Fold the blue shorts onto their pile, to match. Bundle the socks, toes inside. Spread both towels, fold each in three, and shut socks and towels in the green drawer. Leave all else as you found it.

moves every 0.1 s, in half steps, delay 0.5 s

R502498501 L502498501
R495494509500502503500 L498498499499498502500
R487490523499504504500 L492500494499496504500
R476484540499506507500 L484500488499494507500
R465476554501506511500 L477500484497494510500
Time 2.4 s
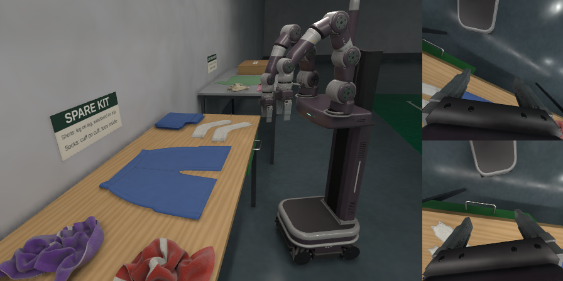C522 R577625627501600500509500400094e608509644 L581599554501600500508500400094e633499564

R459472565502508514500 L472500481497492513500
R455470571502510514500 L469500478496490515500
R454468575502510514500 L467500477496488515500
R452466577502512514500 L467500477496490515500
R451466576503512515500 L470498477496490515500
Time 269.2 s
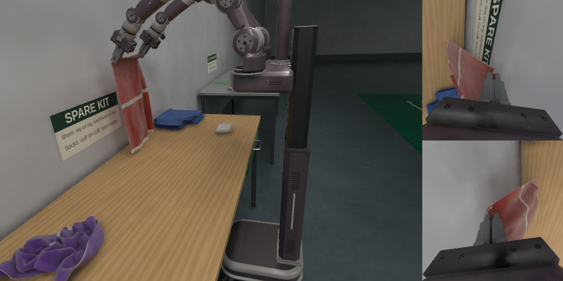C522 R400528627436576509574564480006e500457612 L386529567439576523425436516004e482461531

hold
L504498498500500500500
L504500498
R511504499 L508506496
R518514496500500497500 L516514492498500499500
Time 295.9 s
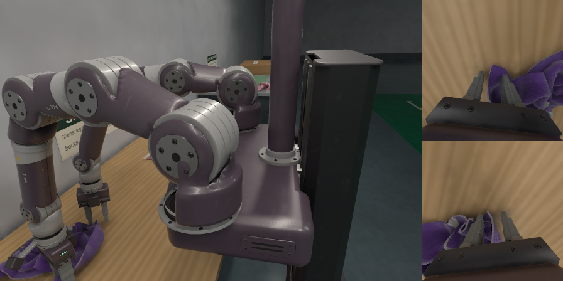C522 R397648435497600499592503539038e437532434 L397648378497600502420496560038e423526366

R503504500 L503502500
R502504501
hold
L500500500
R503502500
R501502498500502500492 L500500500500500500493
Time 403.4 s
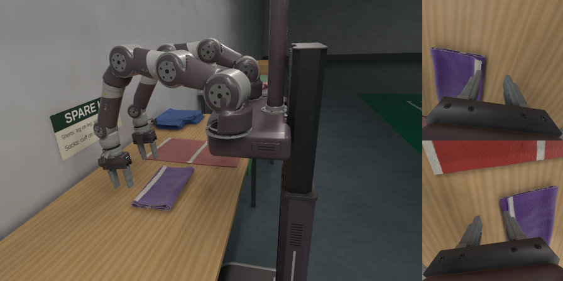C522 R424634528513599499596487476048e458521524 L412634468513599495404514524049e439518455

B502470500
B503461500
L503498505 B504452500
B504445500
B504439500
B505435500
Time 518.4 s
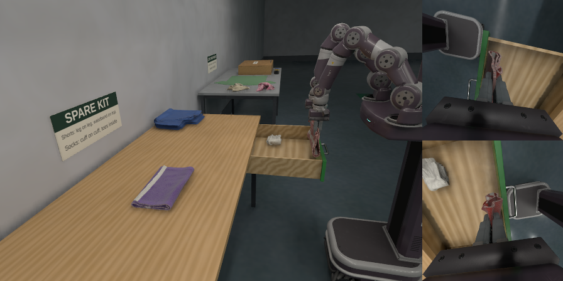C522 R646636630500600500597500476008e665512622 L633635577501600500403501524009e653516553

R504542498 L504542498
R501542498 L502542497
R501540498500500500500 L500542497
R497538500 L496540499
R489536501500500497500 L488536503500500497500
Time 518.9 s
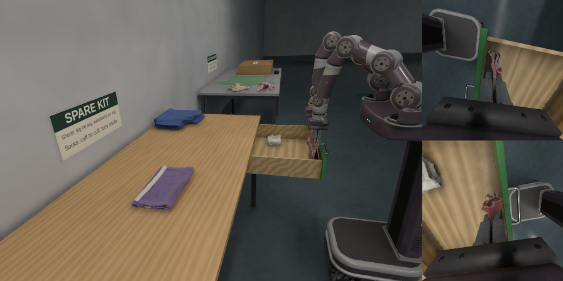C522 R646648630500600500597500476008e657522625 L633648577501600500403501524009e649525558

R480534502498500493500 L479532504498500493500
R473530505499500492500 L475532503498500493500
R473528505499500492500 L473530505499500492500
R473528505499500492500 L473528505499500492500
R472528506499498492500 L471528505499500492500
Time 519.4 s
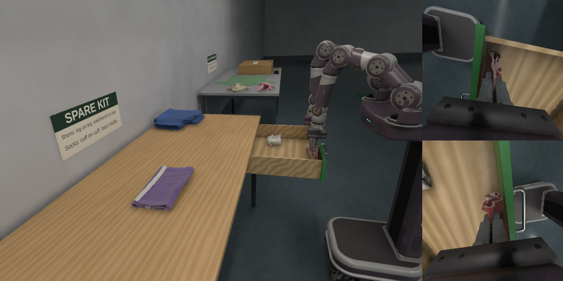C522 R645659630502600499597498475008e651533628 L632659577502600500403502525009e645535561

R472526506499498492500 L471528505498500493500
R471526508497500490500 L471526505496500492500
R472526506497500490500 L472526506497500490500
R471526505497500490500 L472526506499500489500
R469524507497500490500 L469526507499500489500
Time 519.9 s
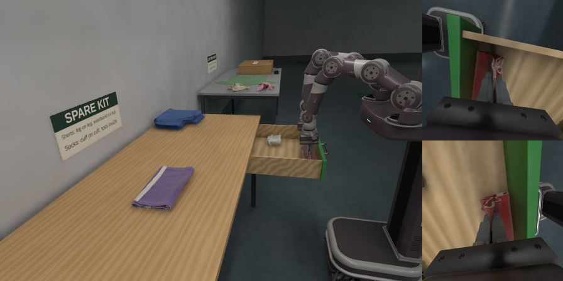C522 R638668632510599498596489476008e646543628 L624668579510599498404510524009e638546561

R469522507497500490500 L469524507497500490500
R472522506497500490500 L471522505497500490500
R475518506499500492500 L473518505499500492500
R479512504499500494500 L479514504499500492500
R485508503499500494500 L486508502
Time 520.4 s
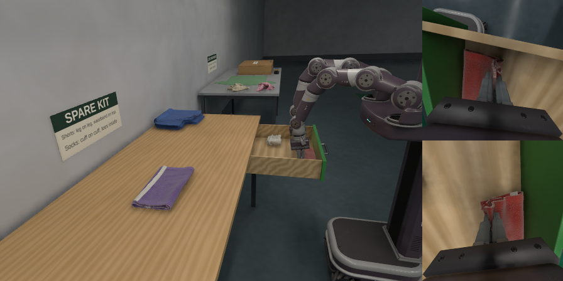C522 R629675634519598495595480476007e642555628 L616675581519598495405520524009e632559560

R492504501 L493504499500500497500
L498500499
hold
hold
hold
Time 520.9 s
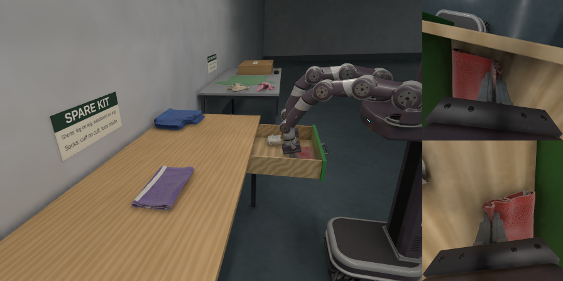C522 R622680636527596493593473477007e640565628 L609680583526596494407527524009e629572558

R498498499 L501498498
R494498501 L501498498498500499500
R493498502 L500498497
R493498502
R494500501 L500498497500500497500
R494498501
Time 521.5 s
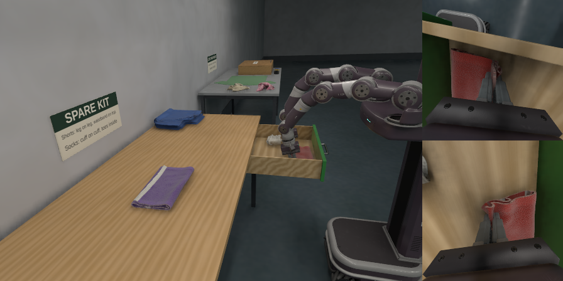C522 R622680636527596493593472477007e640566628 L609680583526596494407527524009e629572558

L501498498
hold
R501498498
hold
R501498498500500500510 L501496498500500500510
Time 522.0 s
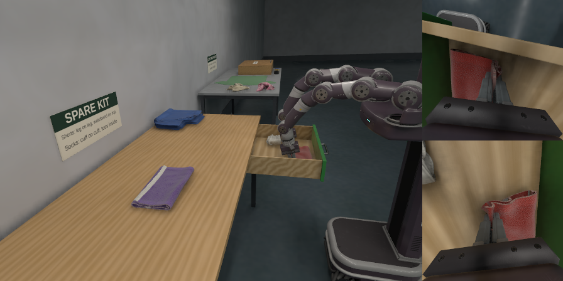C522 R620680637527596493593472477007e640567628 L608680583527596493407528523009e629573558

R497498500500500503509 L497496498500500503508
R492496501500500503519 L493496499502500504520
R486496502502500504500 L486496502502500504500
R483496502502500507514 L479494504502500507512
R479494504503500510500 L476494504503500510500
R475492506501500511505 L475492506501500511505
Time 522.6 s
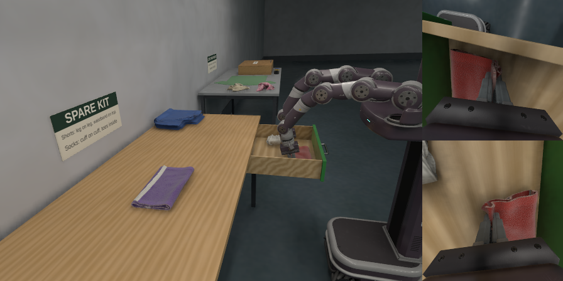C522 R619680637526596493593473477017e640567628 L608680583527596493407528523019e629573558

R473490505501500511500 L475490506501500511500
R476490504503500510500 L475490506504500511500
R476488504504500508500 L476488504503500510500
R478484506503500510500 L478484503503500510500
R485480503501500508500 L483480502502500507500
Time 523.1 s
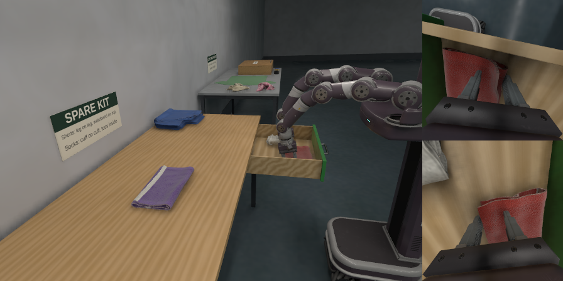C522 R614680638520598495595479476053e640567628 L603679584521598495405521524054e629572558

R492476501502500507503 L493476499502500507503
R496474499502500507500 L497474500502500507500
R497472500502500507500 L497472500501500506500
R497472500501500506500 L497472500501500506500
R497472500501500506500 L497472500501500506500
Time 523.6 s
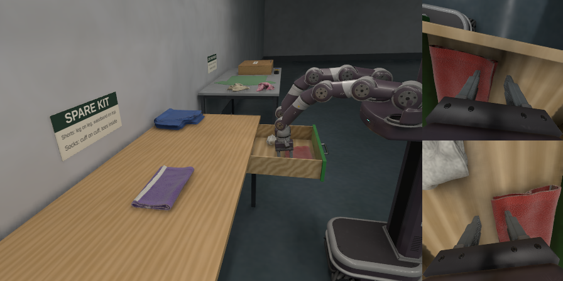C522 R608677640512599497596488476053e640564628 L596676586512599497404512524053e628570557

R498472499502500504500 L498474499502500504500
R500472497 L501472498502500504500
R500472497502500501500 L501472498
R501470498500500503500 L501472498
R503472500500500503500 L502472497499500502500
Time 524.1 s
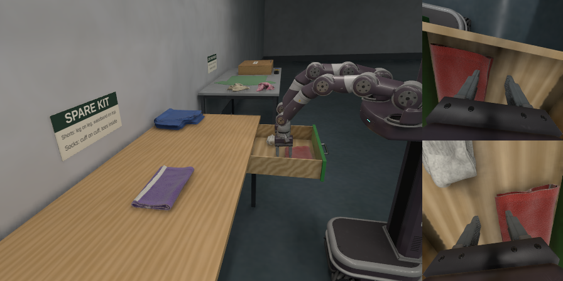C522 R606670640506600498597494476056e641556627 L594670586506600498403506524056e629561558

R501472498 L501472498500500503500
R501472498502500501500 L501472498
R501472498500500503500 L502472497502500501500
R501472498 L502472497500500503500
R501472498 L501474498
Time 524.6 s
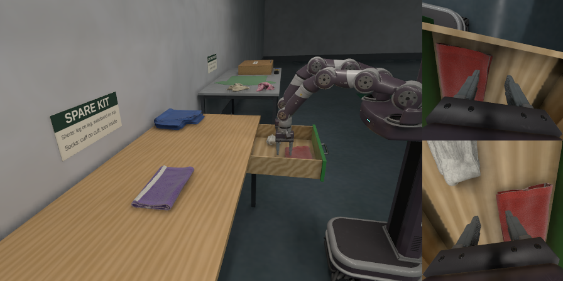C522 R606663640503600499597497476056e643549627 L594663586503600499403504524056e630554557

R501474498502500501500 L501474498
R501476498 L501476498502500501500
R501480498500500503500 L501480498
R501484498 L501486498500500503500
R501490498 L501492498
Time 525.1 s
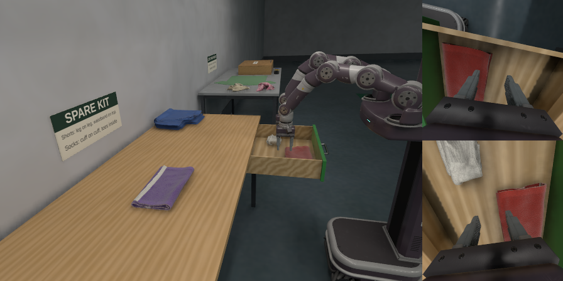C522 R606656640501600499597499476056e645543626 L594656586501600500403501524056e632547556

L501496498500500500500
hold
hold
R508486496 L505486497
R515470494502500501500 L512472494500500503500
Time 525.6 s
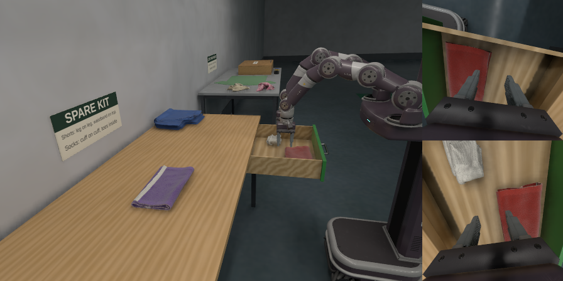C522 R606651640500600500597500476056e646539626 L594651586499600500403499524056e633543556

R521454493502500504500 L519456492
R525444491 L523446490500500503500
R534442489500500503500 L531442489502500504500
R541444486502500504500 L538446487502500504500
R548452484502500504500 L544452486500500503500
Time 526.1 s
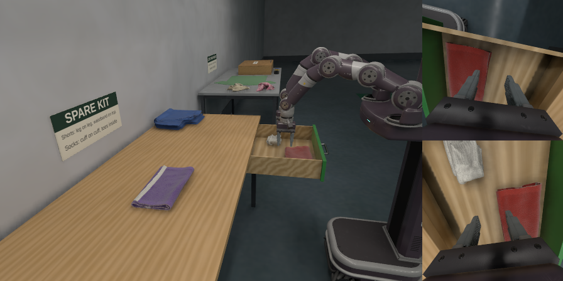C522 R607649640500600500597500476056e647536625 L594649586500600500403499524056e634540555

R551460484500500503500 L547462486500500503500
R543472488500500503500 L540472488500500503500
R532480492 L529480492500500503500
R517488495 L517490495
hold
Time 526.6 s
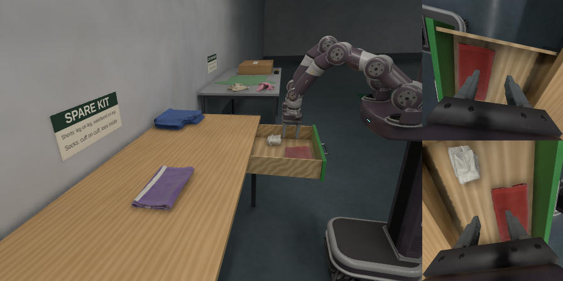C522 R615635637495600502597505476056e657520622 L602635583495600502403495524056e642525552

L501498498
hold
R504498498
B502502500
B505507500
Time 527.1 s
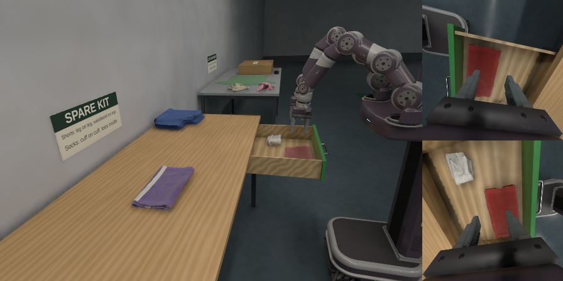C522 R623630635493600502597507476056e662514621 L610630581493600502403493524056e647519550

B509512500
B512516500
B516521500
B520526500
B523530500
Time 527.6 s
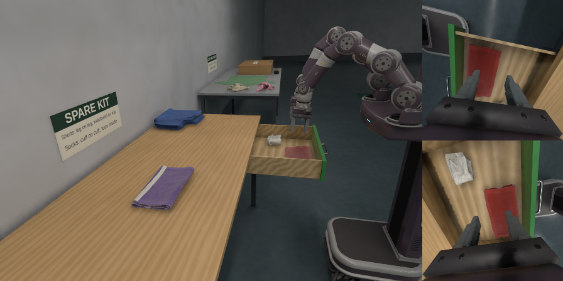C522 R623630635493600502597507476056e661514620 L610630581493600502403493524056e646519549

B525533500
B528537500
B532541500
B534545500
B536548500
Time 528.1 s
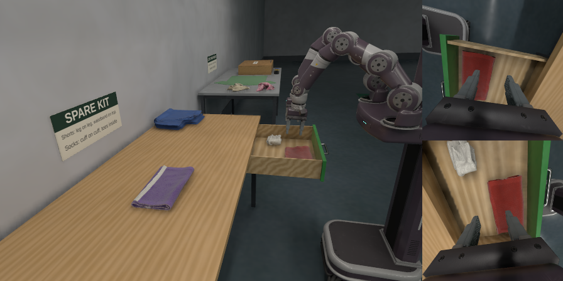C522 R612630626493600502597507476056e649514611 L599630573493600502403493524056e633519540

B538550500
L502498497 B541552500
B542555500
B543557500
B544557500
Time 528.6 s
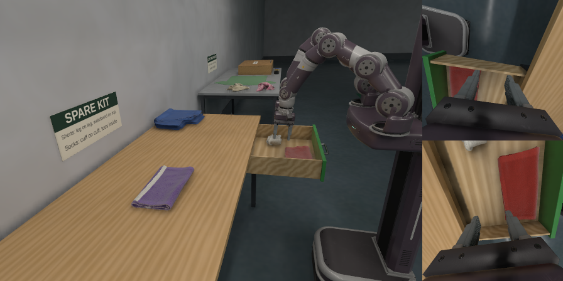C522 R591630609494600502597507476056e626514593 L577630556493600502403493524056e611519522

B545558500
R501498498 B545559500
B545559500
B545559500
B544558500
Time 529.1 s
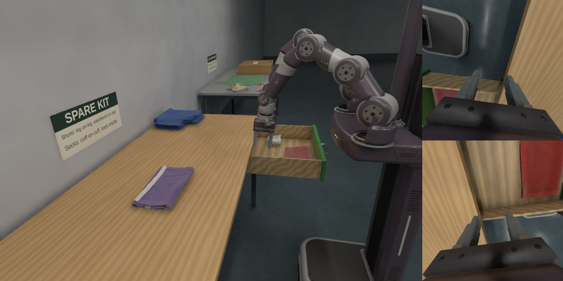C522 R561630586494600502597507476056e597514570 L548630533493600502403493524056e582519499

B543557500
B542555500
B541553500
B539551500
B537549500
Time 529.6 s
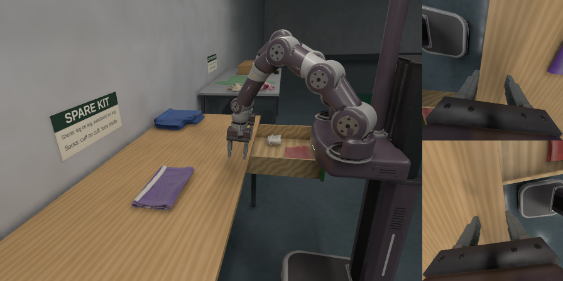C522 R530630562494600502597507476056e565514545 L516630508493600502403493524056e550519475

B535546500
B533543500
B530539500
B527535500
B524531500
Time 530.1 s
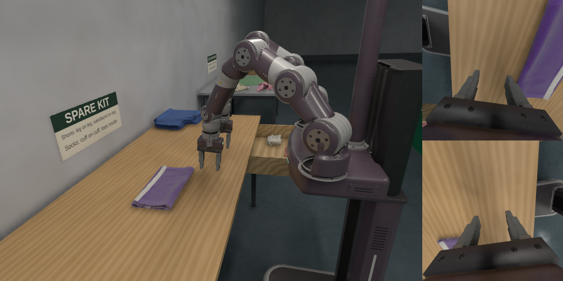C522 R501630539494600502597507476056e537514523 L488630485493600502403493524056e522519452

B520527500
B517523500
B514518500
B511513500
B507509500
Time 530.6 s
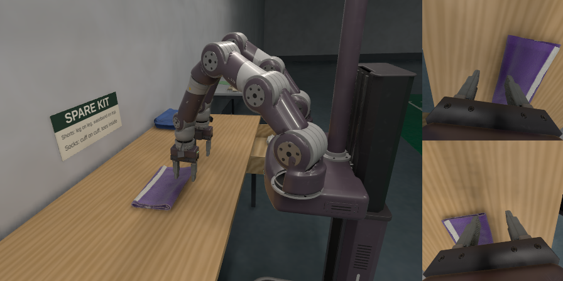C522 R480630522494600502597507476056e517514507 L466630469493600502403493524056e502519436

hold
hold
hold
hold
hold
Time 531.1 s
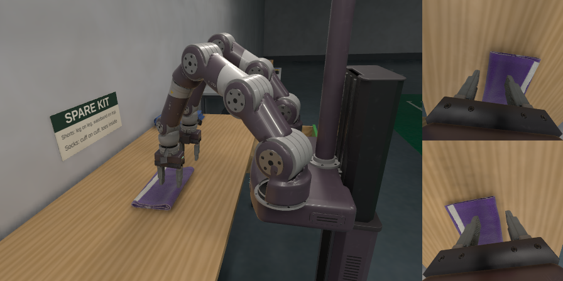C522 R469630514494600502597507476056e508514500 L456630461493600502403493524056e493519429

hold
hold
hold
R501506498 L501506498
R500516500500500503500 L500516497500500503500
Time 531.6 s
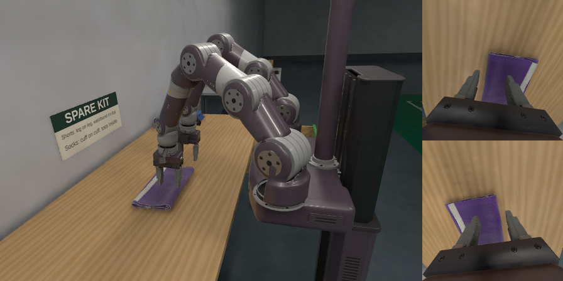C522 R469630514494600502597507476056e508514500 L456630461493600502403493524056e493519429

R497526500501500506500 L497526495502500504500
R497532500502500507500 L495532496502500507500
R497536500502500507500 L495538496
R497540500502500507500 L497540495501500506500
R497538500 L498538496501500506500
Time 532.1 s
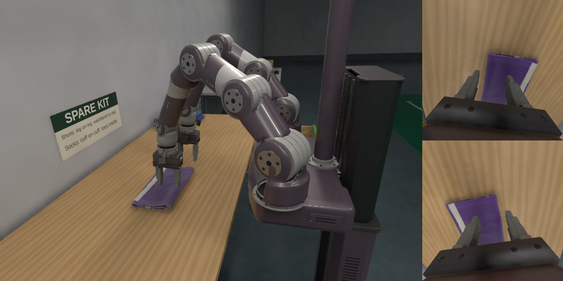C522 R469631514493600502597507476056e507515500 L456631460493600502403493524056e492520430

R500534500 L500536497502500504500
R501526498500500503500 L501528498
R501518498 L500518500
R501508498 L501510498
R501502498502500501500
